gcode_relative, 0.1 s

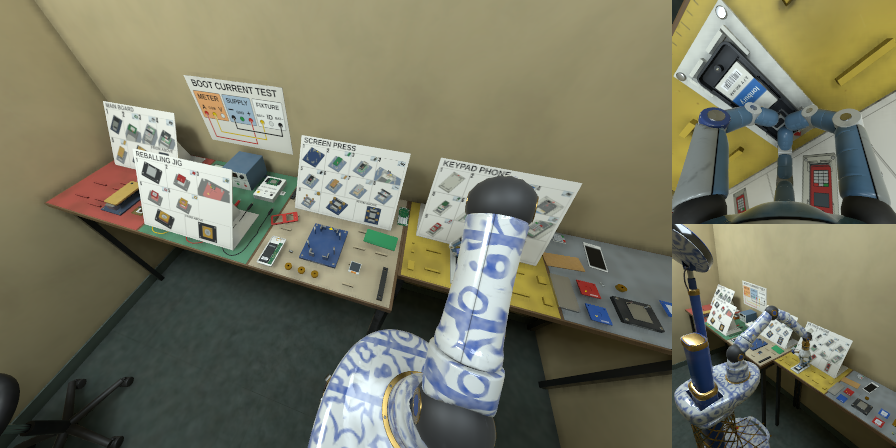R 553 -152 14, 1 4 -100, 97 26 2, 10, tips 0 -16 133, 9 5 130, -11 8 133. Base. Camera 14 171 726, 62 17 -77, 27 -96 0

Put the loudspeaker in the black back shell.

G91 G1 X0.7 Y-0.3 Z-0.5 A0.0 B0.0 C0.0 S0.0
